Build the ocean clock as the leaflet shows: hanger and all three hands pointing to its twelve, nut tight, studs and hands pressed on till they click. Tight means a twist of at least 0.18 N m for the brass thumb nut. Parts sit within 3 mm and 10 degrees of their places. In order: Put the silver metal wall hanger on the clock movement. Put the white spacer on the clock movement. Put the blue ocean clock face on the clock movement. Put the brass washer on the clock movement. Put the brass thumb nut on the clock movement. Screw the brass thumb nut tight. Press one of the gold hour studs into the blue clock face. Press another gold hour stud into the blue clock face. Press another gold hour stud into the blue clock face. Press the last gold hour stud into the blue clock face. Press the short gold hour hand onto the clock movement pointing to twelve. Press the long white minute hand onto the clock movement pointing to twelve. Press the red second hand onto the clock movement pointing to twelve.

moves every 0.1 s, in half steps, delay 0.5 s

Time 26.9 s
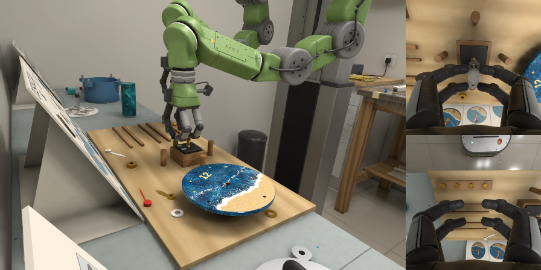C520 R479553474500600500555500417027t518478631i518521631m482521631r482479631e530516526 L488567419501600500555499417015t518516630i518485630m482485630r482515630e559519444

L502526502
L502522502
L502512500
hold
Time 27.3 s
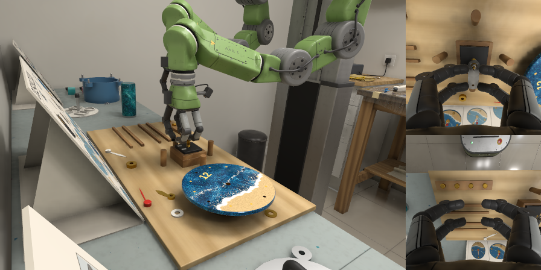C520 R479553474500600500555500417027t518478631i518521631m482521631r482479631e530516526 L488569419501600500555499417015t518516630i518485630m482485630r482515630e559520445

hold
hold
Lt500499500i500502499m500503499r500497499
Lt500501500i500501500m500501500r500499500
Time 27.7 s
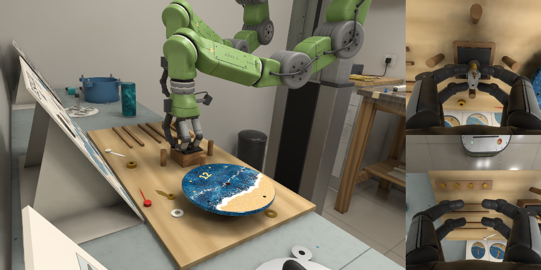C520 R479553474500600500555500417027t518478631i518521631m482521631r482479631e530516526 L488574420501600500555499417015t518516630i518485630m482485630r482515630e560521445

Li500499500m500499500r500501500
Lt500502500i500498500m500498500r500502500
Lt500503500i500497500m500497500r500503500
Li500497500m500497500r500503500
hold
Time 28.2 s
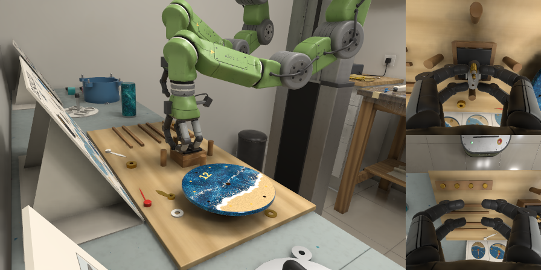C520 R479553474500600500555500417027t518478631i518521631m482521631r482479631e530516526 L488574419501600500555499417015t518516630i518485630m482485630r482515631e560521445

Li500498500
Li500499501m500499500r500501500
hold
hold
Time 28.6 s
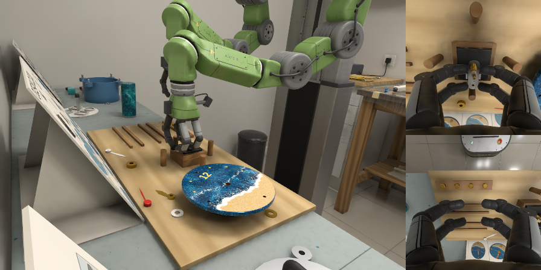C520 R479553474500600500555500417027t518478631i518521631m482521631r482479631e530516526 L488574419501600500555499417020t518519630i518483630m482483630r482517631e560521445

L502476502
L502450502
L502432502
L502426500
L500438500
L500458500
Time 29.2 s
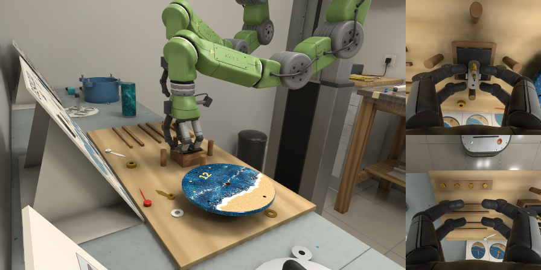C520 R479553474500600500555500417027t518478631i518521631m482521631r482479631e530516526 L488571419501600500555499417023t518520630i518481631m482481631r482519631e560521445

L502478502
hold
hold
hold
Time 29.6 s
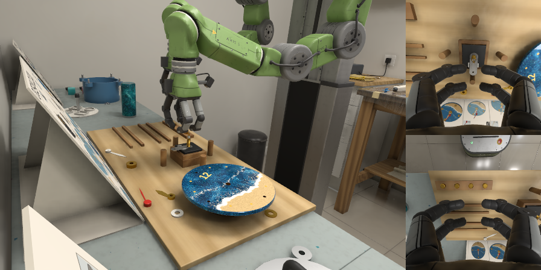C520 R479553474500600500555500417027t518478631i518521631m482521631r482479631e530516526 L488557419501600500555499417023t518520630i518481631m482481631r482519631e558514444

B501500500
B507500500
B516499500
B521499500
L494504496 B517500500
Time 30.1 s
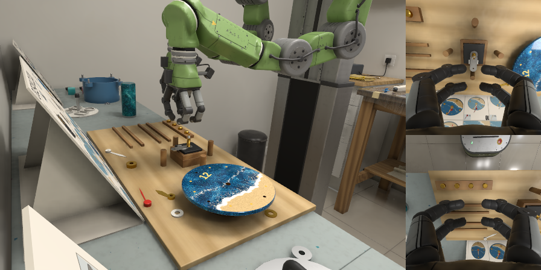C520 R479553474500600500555500417027t518478631i518521631m482521631r482479631e530516526 L488556420501600500555499417023t518520630i518481631m482481631r482519631e558513444

hold
hold
hold
hold
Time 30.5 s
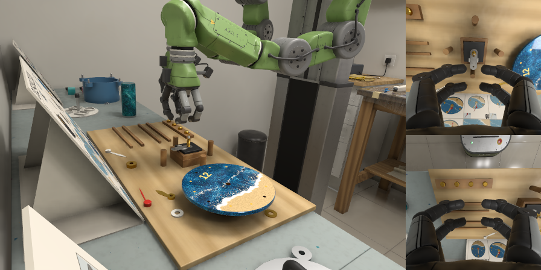C520 R476552472500600500555500417027t518478631i518521631m482521631r482479631e525516523 L485555418501600500555499417023t518520630i518481631m482481631r482519631e553513441

hold
hold
hold
hold
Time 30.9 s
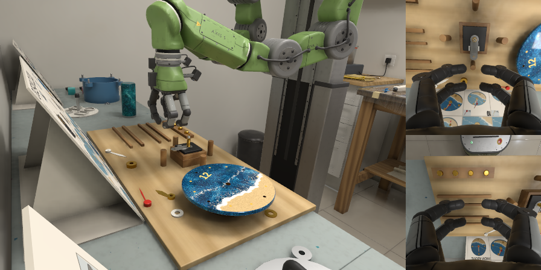C520 R473553470500600500555500417027t518478631i518521631m482521631r482479631e524516522 L481555415501600500555499417023t518520630i518481631m482481631r482519631e552513440

hold
hold
R504498502 L503506480t500502501i500498500m500498500r500502500
L501518452
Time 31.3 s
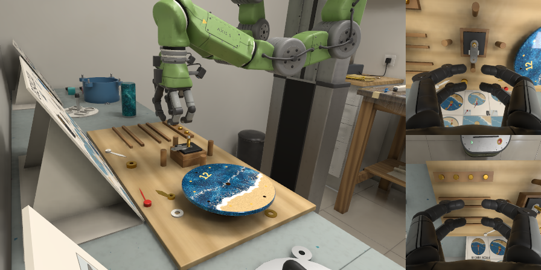C520 R473553470500600500555500417027t518478631i518521631m482521631r482479631e523516522 L481556415501600500555499417023t518520630i518481631m482481631r482519631e551513440

L498526428
L499532412
L499534406500502502500
L501534406
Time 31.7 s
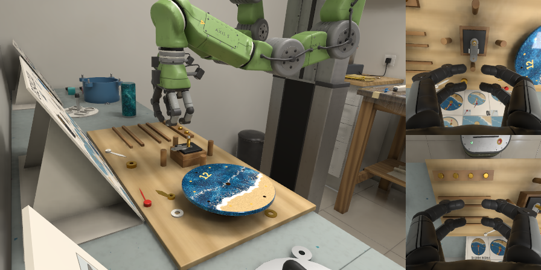C520 R473553470500600500555500417027t518478631i518521631m482521631r482479631e524516522 L482556414501600500555499417023t518520630i518481631m482480631r482520631e551513439

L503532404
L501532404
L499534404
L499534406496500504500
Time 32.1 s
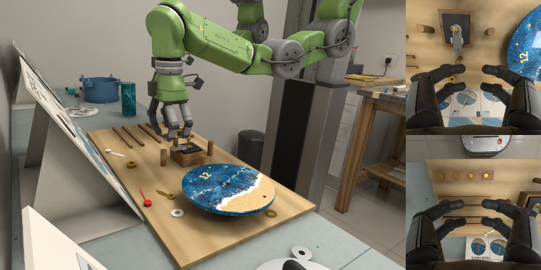C520 R473553470500600500555500417027t518478631i518521631m482521631r482479631e524516522 L481562398502600501555500416026t518521631i518479631m482479631r482521631e548514431

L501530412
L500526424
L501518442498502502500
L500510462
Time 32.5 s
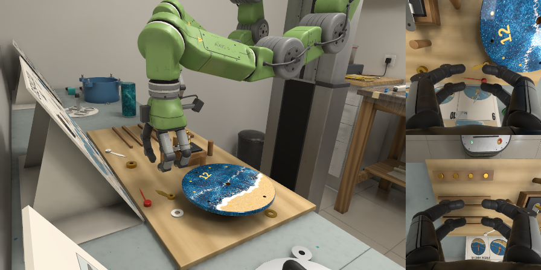C520 R473553470500600500555500417027t518478631i518521631m482521631r482479631e524516522 L481571375501600501554500416026t518521631i518479631m482479631r482521631e543510419

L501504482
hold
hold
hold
